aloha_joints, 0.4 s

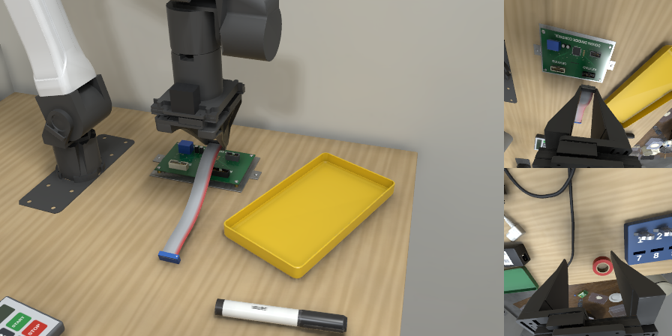R joints 2 28 71 83 92 0, 400 -297 915, -5 -4 -100, -4 100 -4, 75. L joints 1 -13 127 66 90 -86, 266 340 875, 0 0 -100, 100 6 0, 24. Camera 528 -205 1235, -30 77 -56, 94 35 -1
[0.017, -0.234, 2.213, 1.158, 1.570, -1.497, 0.32, 0.029, 0.490, 1.245, 1.456, 1.610, -0.007, 1.00]

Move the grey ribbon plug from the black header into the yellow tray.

[0.158, -0.232, 2.011, 1.349, 1.584, -1.354, 0.18, 0.029, 0.490, 1.245, 1.456, 1.610, -0.007, 1.00]
